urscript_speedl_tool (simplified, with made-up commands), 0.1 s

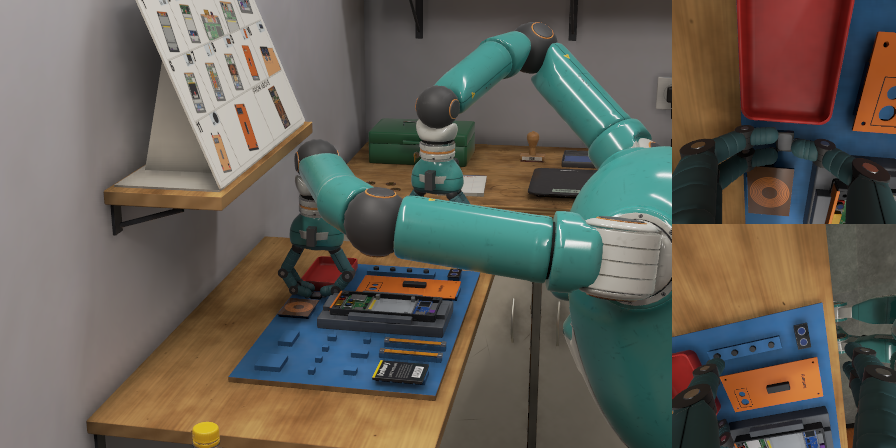R 162 621 1844, 0 100 0, 91 0 -40, 126, tips 0 -75 146, 12 74 147, -12 74 147. L -48 688 1759, -3 100 0, 97 3 -23, 12, tips 0 16 129, 12 -14 131, -12 -13 131. Base. Camera 1602, -1 30 95, 100 2 0

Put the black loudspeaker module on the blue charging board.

right: speedl(in_tool([0.000, 0.000, 0.000, 0.00, 0.00, 0.00]), a=5)
right: rq_move(0)
right: set_thumb([0.000, 0.000, 0.000])
right: set_index([0.000, 0.000, 0.000])
right: set_middle([0.000, 0.000, 0.000])
left: speedl(in_tool([-0.010, -0.001, -0.051, 0.11, -0.01, -0.01]), a=5)
left: rq_move(255)
left: set_thumb([0.000, 0.000, 0.000])
left: set_index([0.000, 0.000, 0.000])
left: set_middle([0.000, 0.000, 0.000])
set_base([0.000, 0.000, 0.00])
